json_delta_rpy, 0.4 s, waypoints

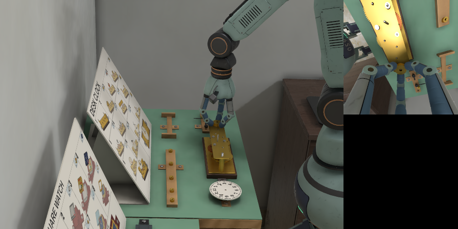R 281 -118 880, 0 0 -100, 67 -74 0, 19, tips 0 -18 146, 15 9 146, -15 9 146. Base. Camera 469 1387 1687, -3 -89 -46, -100 1 4

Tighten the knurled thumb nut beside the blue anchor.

{"arm": {"position": {"x": 0.0, "y": 0.2, "z": 0.9}, "rotation": {"roll": -0.1, "pitch": 0.1, "yaw": -55.2}, "grip": 0.03, "thumb": {"thumb_x": 0.0, "thumb_y": 15.7, "thumb_z": -8.1}, "index": {"index_x": -19.6, "index_y": -10.8, "index_z": -12.0}, "middle": {"middle_x": 20.2, "middle_y": -11.5, "middle_z": -13.2}}}
